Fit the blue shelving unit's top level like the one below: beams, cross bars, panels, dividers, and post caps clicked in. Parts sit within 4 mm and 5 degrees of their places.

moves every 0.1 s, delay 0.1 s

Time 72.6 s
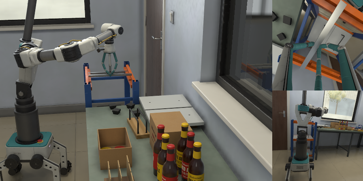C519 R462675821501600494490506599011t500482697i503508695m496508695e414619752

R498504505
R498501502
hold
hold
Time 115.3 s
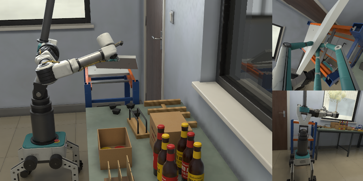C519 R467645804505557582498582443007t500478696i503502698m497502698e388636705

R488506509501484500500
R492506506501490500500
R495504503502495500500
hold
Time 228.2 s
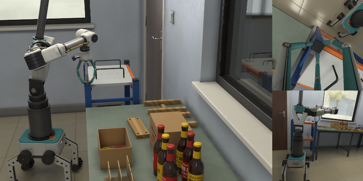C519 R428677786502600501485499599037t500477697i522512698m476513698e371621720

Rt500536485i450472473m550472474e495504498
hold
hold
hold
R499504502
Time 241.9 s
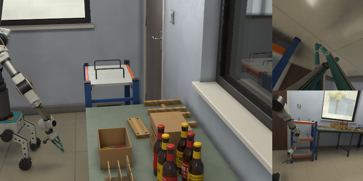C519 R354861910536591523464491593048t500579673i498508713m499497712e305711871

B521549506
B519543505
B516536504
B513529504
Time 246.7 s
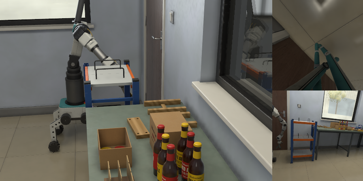C519 R491854981522598497449513585048t500579673i498508713m499497712e459702949

R483484466477494509500e510494509
R483485466477494509500e508497512
R483485465477495509500e506499514
R484485466477495509500e501504512
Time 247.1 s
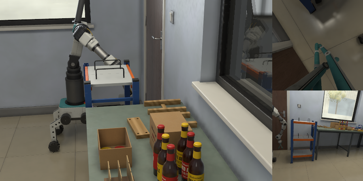C519 R485849968513596473441529576048t500579673i498508713m499497712e463699951

R483486466477495509500e496509511
R483486465477494509500
R483486465477494509500
R484486466477494508500
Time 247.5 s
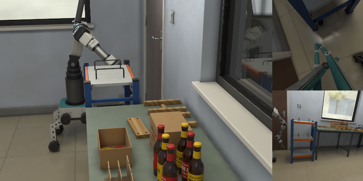C519 R479844954505586450433540563048t500579673i498508713m499497712e463701954

R483487465477494508500
R483488465478494508500e486519515
R484488468479495508500e484519513
R486490472482496507500
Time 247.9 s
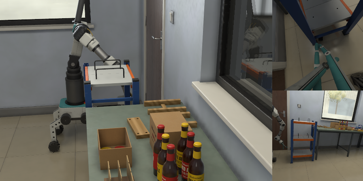C519 R473839941502571430425547546048t500579673i498508713m499497712e461705960

R489492479486497505500
R492494485490497503500
hold
R497497497497499501500
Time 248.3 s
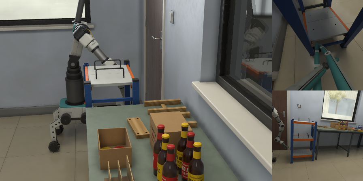C519 R469836932500558418420549534048t500579673i498508713m499497712e457710963

hold
hold
hold
hold
hold
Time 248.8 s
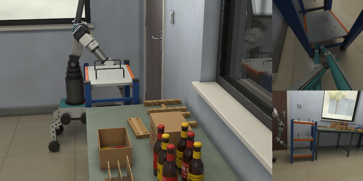C519 R469835931500556417419549532048t500579673i498508713m499497712e456710964

R500499500
R500499499
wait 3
R500499500
R499503500e499505500
R497509500e500512498
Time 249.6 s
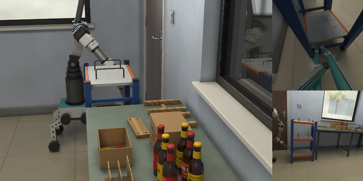C519 R469836931500556417419549532048t500579673i498508713m499497712e456710964

R496517500500500501500e503520495
R496524500e505527494
R497530499e505533495
R497532500e505535496
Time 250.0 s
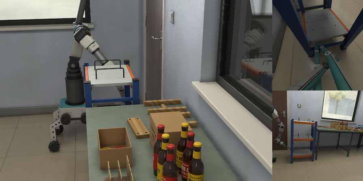C519 R468841931500556417418548532048t500579673i498508713m499497712e457716963

R498531500500500500500e505535496
R498527500e508531494
R499525500500500500500e509529493
R499524500e509529493
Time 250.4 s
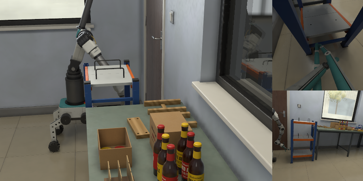C519 R467852931499556417418548533048t500579673i498508713m499497712e459727961

R499524500e509529493
R500523500e509529493
R500523500e509529493
R500523500e508529493
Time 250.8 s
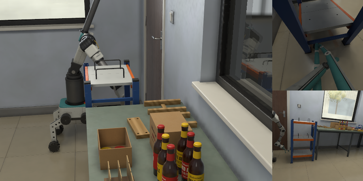C519 R466861931499556417418547533048t500579673i498508713m499497712e462736958

R501523500e508529493
R501524500e507530494
R502523500e507529493
R502522501e507529492
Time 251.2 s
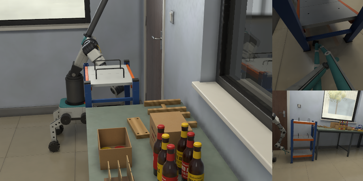C519 R467869930499556417418548533048t500579673i498508713m499497712e465746955

R504519501500500499500e508527490
R505514501e507524488
R505507500500500498500e503516490
Re500508494
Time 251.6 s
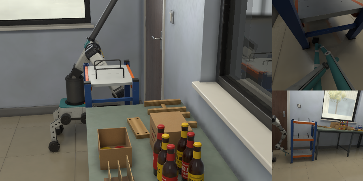C519 R468877931499556417419548533048t500579673i498508713m499497712e467755952

hold
R499499500
hold
hold
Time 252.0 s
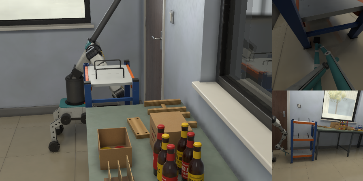C519 R469877931500556417419549533048t500579673i498508713m499497712e468756950

R500504497499497503500
R501508493498494507500
R501514489497491512500
R502516486496490514500
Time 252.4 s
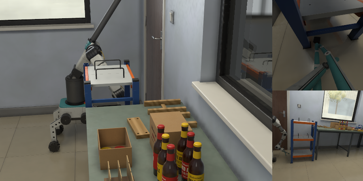C519 R469879929501555416416546529048t500579673i498508713m499497712e467757951

R502518485495488516500
R502519483495488516500
R502518482496488515500
R502517480497490512500
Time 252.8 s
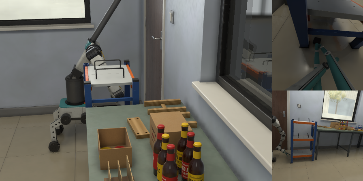C519 R470885924502550414406530515048t500579673i498508713m499497712e464762958

R501513475498493508500
R501510471
R500507468
R500505470
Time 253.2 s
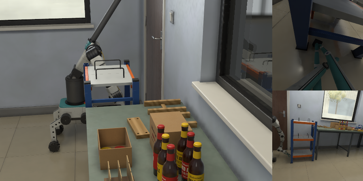C519 R471890915504548413403522507048t500579673i498508713m499497712e460766963

R498504473
R497503477
R497502481
R498502484e495504506
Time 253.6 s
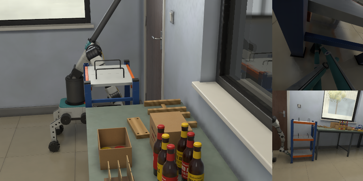C519 R471892906504549413403522507048t500579673i498508713m499497712e457767962

R498502487
R498503490
hold
R499501497i497497499
